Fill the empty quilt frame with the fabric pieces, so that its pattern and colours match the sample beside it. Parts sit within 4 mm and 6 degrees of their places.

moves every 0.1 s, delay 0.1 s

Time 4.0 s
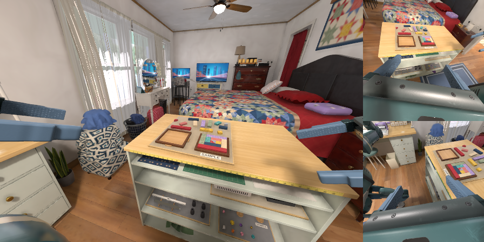C523 R565538300426549545543483589110e623574237 L450522299558545568576501435110e380557287 E521523

hold
R500497500 L500497500
R500491500e500491500 L500491500e500491500
R500484500e500483499 L500484500e501484501
R500478500e500478500 L500478500e500478500
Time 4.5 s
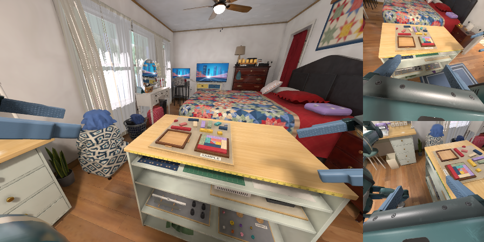C523 R565538300426549545543483589110e623575238 L450521299558545568576501435110e380558287 E521523

R500474500e500475503 L500474500e498474497
R500475500e500477502 L500476500e499475498
R500478500e500479500 L500478500e500478500
R500480500e500479499 L500479500e500479501
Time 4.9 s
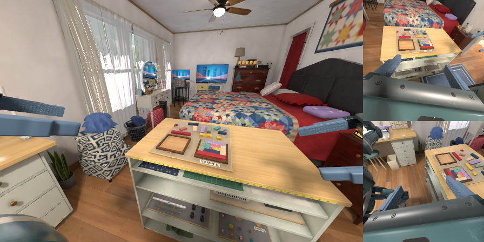C523 R565537300426549545543483589110e623574239 L450520299558545568576501435110e379557286 E521523

R500481500e500480499 L500481500e501481501
R500486500e500484496 L500486500e503486503
R500494500 L500493500e502494503
hold
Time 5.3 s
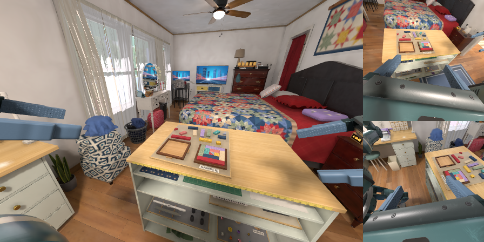C523 R565539300426549545543483589110e623575238 L450522299558545568576501435110e380558287 E521523

hold
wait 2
R500499500 L500500500
B501502501
B504505502
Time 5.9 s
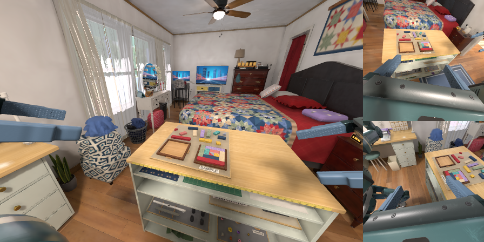C523 R565539300426549545543483589110e623574237 L450522299558545568576501435110e380557287 E521523

B507508503
B509511504
B512515505
B515518507
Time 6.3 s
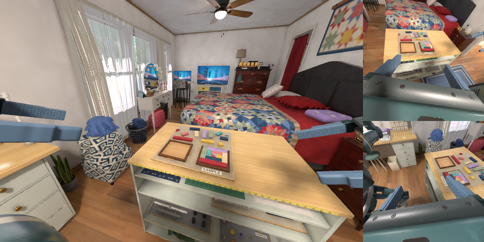C523 R565539300426549545543483589110e623574237 L450522299558545568576501435110e380558287 E521523

B517521508
B519524509
B521527510
B523530511
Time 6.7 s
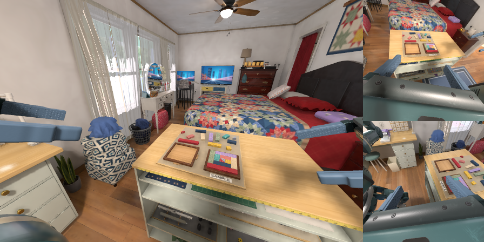C523 R565539300426549545543483589110e623574237 L450522299558545568576501435110e380557287 E521523

B525531511
B527533512
B528535513
B528536514
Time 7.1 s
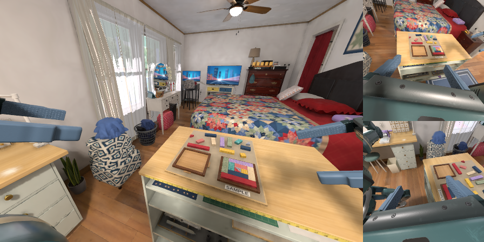C523 R565539300426549545543483589110e623574237 L450522299558545568576501435110e380557288 E521523

B529537514
B530538514
B530538514
B530538514
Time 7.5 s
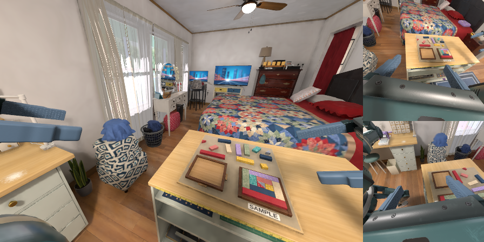C523 R565539300426549545543483589110e623574237 L450522299558545568576501435110e380557287 E521523

B530538514
B530538514
B529537514
B528535513
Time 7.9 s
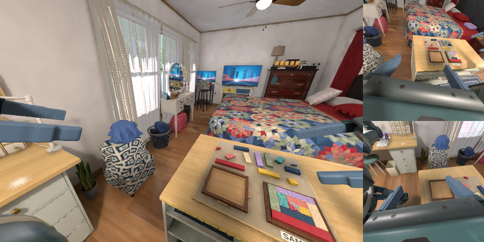C523 R565539300426549545543483589110e623574237 L450522299558545568576501435110e380557287 E521523

B526533512
B525531512
B524530511
B522527510
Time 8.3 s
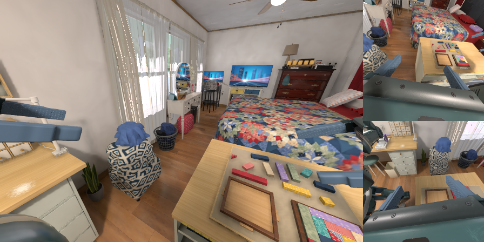C523 R565539300426549545543483589110e623574237 L450522299558545568576501435110e380557287 E521523

B519525509
B517522508
B515519507
B513515506
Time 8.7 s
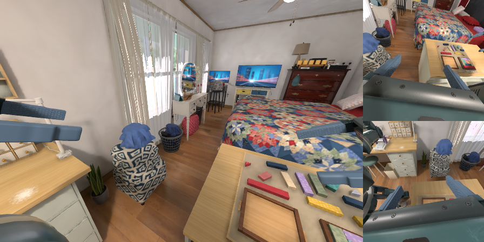C523 R565539300426549545543483589110e623574237 L450522299558545568576501435110e380557287 E521523

B510512505
B507509503
B504506502
hold
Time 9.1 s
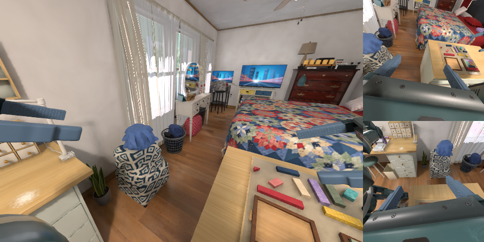C523 R565539300426549545543483589110e623574237 L450522299558545568576501435110e380557287 E521523

hold
hold
E492503
E470514
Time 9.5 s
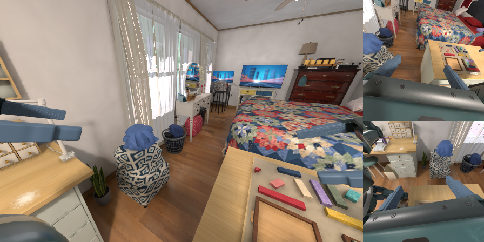C523 R565539300426549545543483589110e623574237 L450522299558545568576501435110e380557287 E521523

E437528
E405543
E381553
E372558
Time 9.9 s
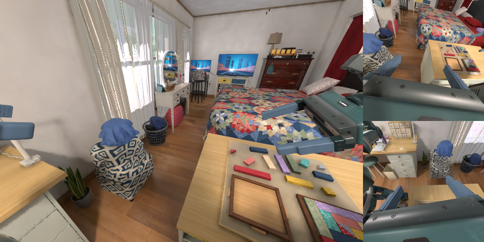C529 R547536313418549528522483596110e617572265 L435520286541545579589501454110e370555260 E508529

E377555
E398546
E431531
hold
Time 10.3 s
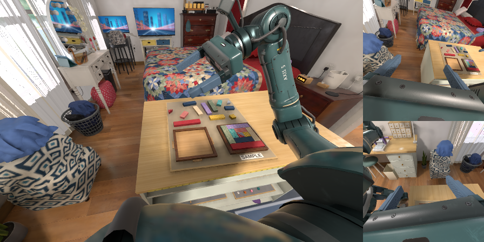C543 R496531327415549481470483594110e581567322 L414514247495545589600501506110e371550190 E477543

hold
hold
hold
hold
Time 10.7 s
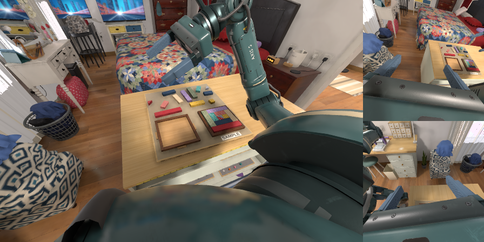C546 R483530326418549471458483589110e569565332 L412513236483545588598501518110e377549175 E470546

hold
R499501501500501500460
R497504506500505499460
R494509512500510498460
R492512517500514498460
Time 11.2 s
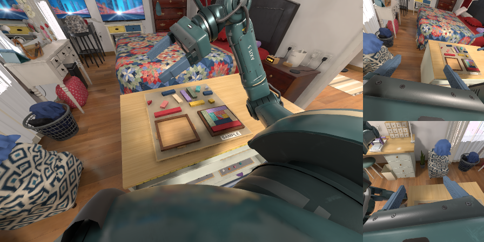C546 R482531328417550475463483591093e569565332 L412513236483545588598501518110e377548175 E470546

R490514520499517498460
R490514521499518497460
R490515522499518497466
R490515522500518498500
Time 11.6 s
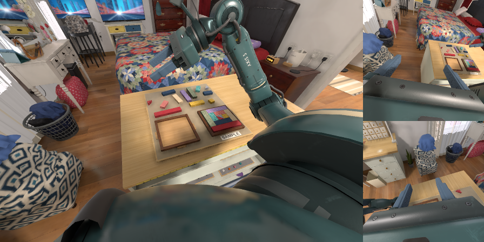C546 R478537337415553496487486598057e572566331 L412513236483545588598501518110e377548175 E470546

R490515521499519498500
R490515521499519498500
R489514521499518498500
R490514521498518498500
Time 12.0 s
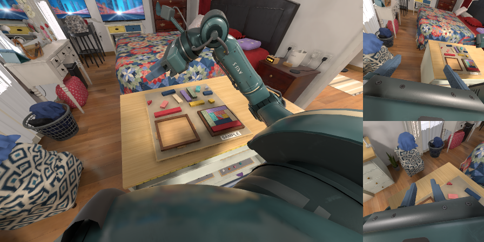C546 R473544347419556519514487598036e571566331 L412513236483545588598501518110e377548175 E470546

R490514521498518498500
R490515521498518498500
R490515521498518498500
R491514521498518498500
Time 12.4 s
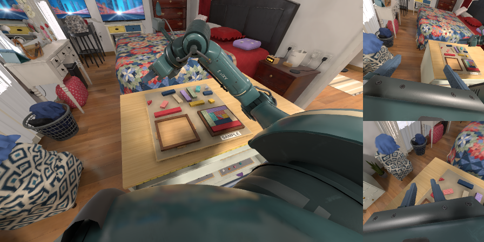C546 R469550356429559538540490591036e566567332 L412513236483545588598501518110e377548175 E470546

R491515521498518498500
R491516520498518499500
R490515520498518499500
R491515520498518499500
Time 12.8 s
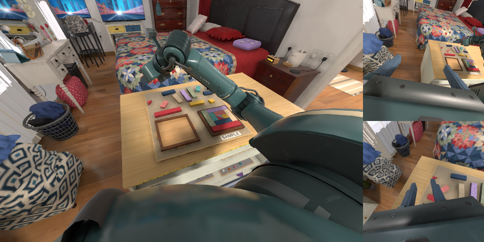C546 R464557366443562554564492577036e557568334 L412513236483545588598501518110e377548175 E470546

R491516520498518499500
R491516519498518499500
R491516519498518500500e480493503
R491517518498518500500e485486505
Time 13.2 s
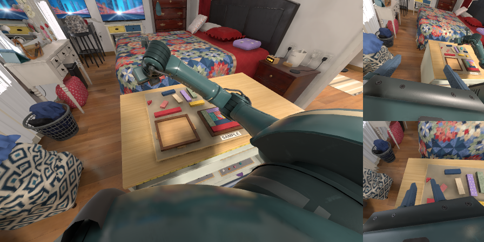C546 R460564374461565565582493556036e546569334 L412513236483545588598501518110e377548175 E470546

R492518518497518500500e484483505
R493519518497518500500e482484504
R493519517498518500500e481484503
R493519516498518501500e479484502
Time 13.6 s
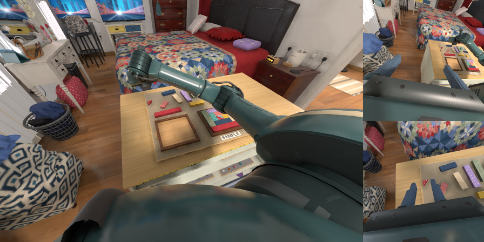C546 R457573383480568570595495531036e539562336 L412513236483545588598501518110e377549175 E470546

R493520515497518501500e477484500
R494522513497518501500e475486498
R495522512498517501500e475486497
R495523511498517501500e473490494
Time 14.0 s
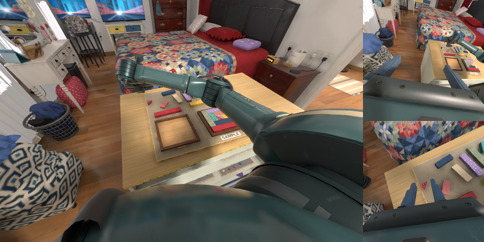C546 R454582389499571571600497504036e528555336 L412513236483545588598501518110e377549175 E470546

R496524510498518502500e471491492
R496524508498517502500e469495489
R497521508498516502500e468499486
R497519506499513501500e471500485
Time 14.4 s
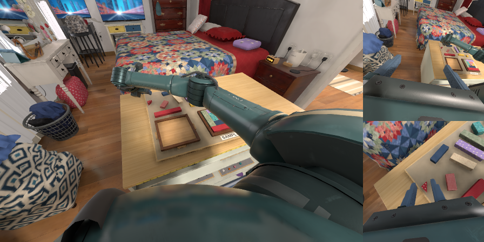C546 R452593394516573566597499477036e515551332 L412513236483545588598501518110e377548174 E470546

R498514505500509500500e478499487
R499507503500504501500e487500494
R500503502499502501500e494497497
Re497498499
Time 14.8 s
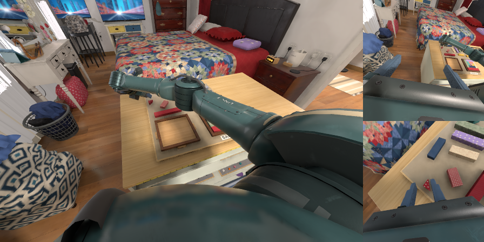C546 R451598395523574563594500466036e505551327 L412513236483545588598501518110e377548174 E470546

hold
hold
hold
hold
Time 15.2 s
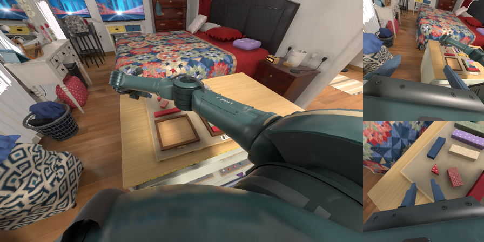C546 R451598396523575562594500465036e505550326 L412513236483545588598501518110e377548174 E470546

hold
R506502504
R512505509500499500500
R517507513501498500500
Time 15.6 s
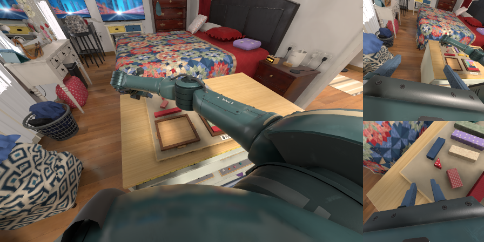C546 R453598397523575563594500465036e506551327 L412513236483545588598501518110e377548175 E470546

R519507514501498500500
R520508514500498500500
R518510513500498500500
R512512509
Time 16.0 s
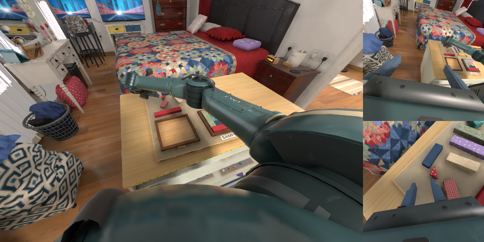C546 R461602403521574564595500468036e514552331 L412513236483545588598501518110e377548174 E470546

R506513504
R502511502
R500509500
hold
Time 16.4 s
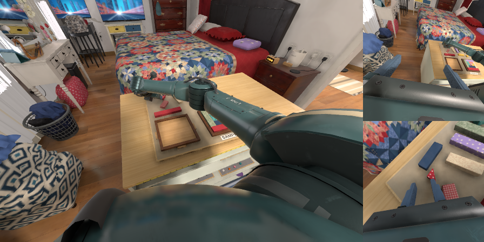C546 R464607405521574564595500469036e516555332 L412513236483545588598501518110e377548174 E470546

R500501500
R500500500500499500479
hold
R500500500
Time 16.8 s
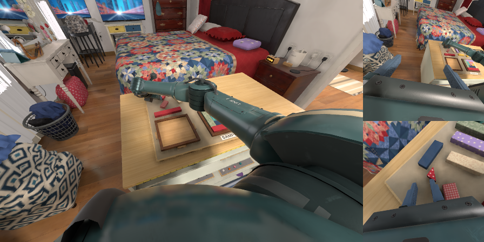C546 R464608405520574564595500469028e516555332 L412513236483545588598501518110e377548174 E470546

hold
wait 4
R499499500
hold
hold
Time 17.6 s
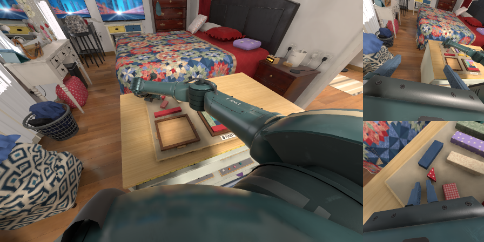C546 R464608405520574564595500470015e516555332 L412513236483545588598501518110e377548174 E470546

hold
R500494500
R501487500500501500521
R506483502
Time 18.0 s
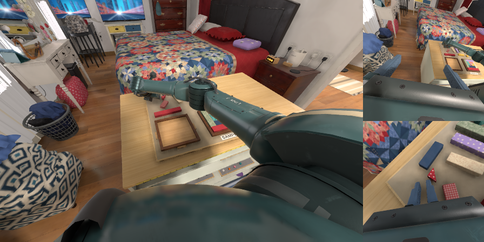C546 R463606405520574564595500469015e516555332 L412513236483545588598501518110e377548174 E470546

R511484504500502500500
R513491505500502500500
R513500504499502500500
R509503503
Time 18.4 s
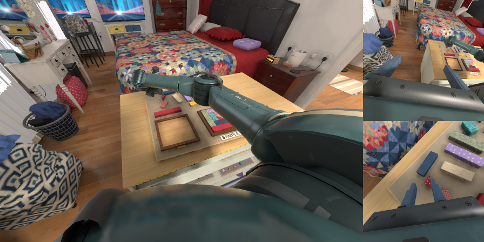C546 R468600406522574564594501467036e520552334 L412513236483545588598501518110e377548174 E470546

R505502502
hold
hold
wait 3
R502504504
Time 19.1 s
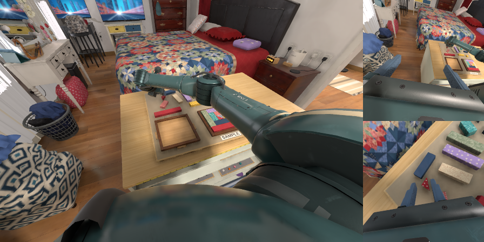C546 R470601407522574563594500466036e522552335 L412513236483545588598501518110e377548174 E470546

R504509508
R503512507
R501511504501500500500
R501509502
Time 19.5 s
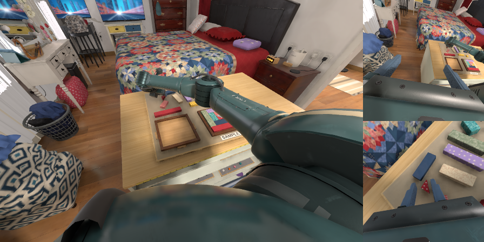C546 R471605409522575563594500466036e521554334 L412513236483545588598501518110e377548174 E470546

R501507501
hold
hold
R500500500500500500479
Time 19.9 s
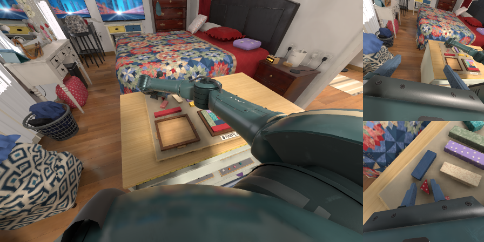C546 R471608410522574563594501466036e520555333 L412513236483545588598501518110e377548174 E470546

R500500500
hold
hold
hold
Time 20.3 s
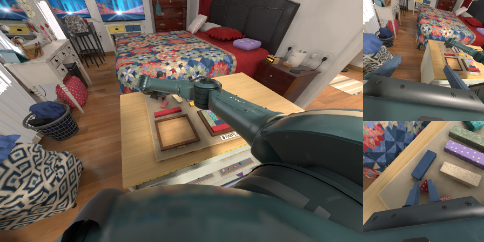C546 R471608410523574563594500466020e520555333 L412513236483545588598501518110e377548174 E470546

hold
hold
hold
R500490499500498500500
R501481498500496500500
